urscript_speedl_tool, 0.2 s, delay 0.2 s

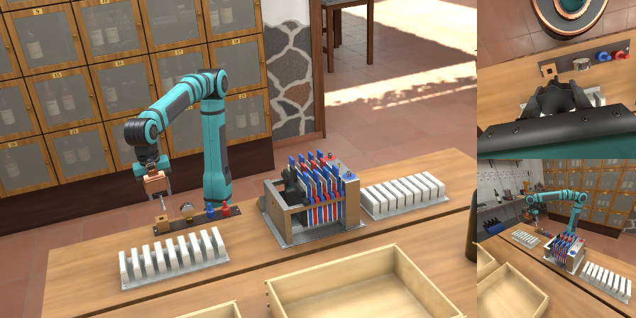R -346 786 1316, 6 100 2, 96 -6 27, 49. Base. Camera 1829, -5 46 88, 99 12 0

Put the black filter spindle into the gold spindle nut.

speedl(in_tool([-0.128, 0.200, 0.022, -1.06, -0.02, -0.05]), a=5)
rq_move(164)
set_base([0.000, 0.000, 0.00])
